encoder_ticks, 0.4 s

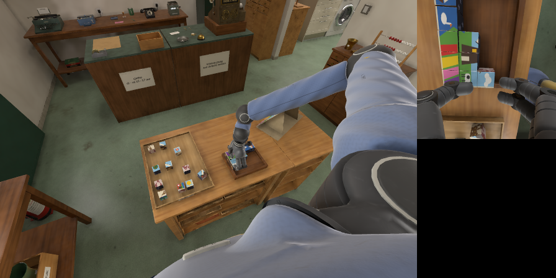R joints 82 64 -124 113 -52 -18 -39, 537 -440 80, 0 1 -100, -99 12 1, 46, tips 0 -36 159, 15 33 160, -15 32 160. Torso joints 909. Base. Head -28 50. Camera 124 -46 960, 56 -30 -77, -47 -88 0
2982,2773,641,3330,1452,1847,1604,46,0,-36,159,15,33,160,-15,32,160,909,0,0,2048,1730,2618

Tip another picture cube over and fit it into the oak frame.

2978,2712,668,3364,1412,1826,1843,44,0,-34,158,15,33,160,-15,33,160,908,0,0,2048,1731,2618
